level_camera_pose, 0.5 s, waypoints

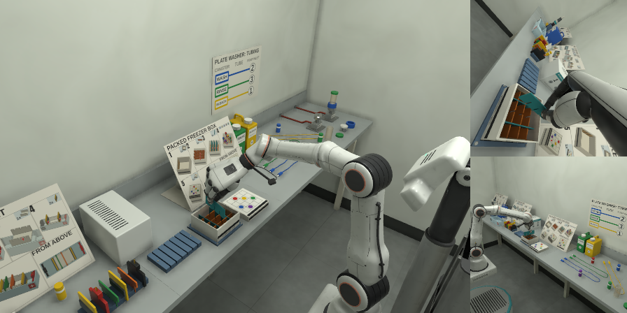R -47 812 1057, -34 90 27, -80 -13 -58, 0, tips 22 58 176, 24 77 177, 9 64 89, -14 60 79, -31 59 72. Base. Camera 945, 2 50 86, 100 -4 0
R488703514466590527420487442000t500500500i500500500m500500500r500500500l500500500 B500500500

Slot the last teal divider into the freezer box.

R489705515468590529418489443000t501508497i501492497l501500500
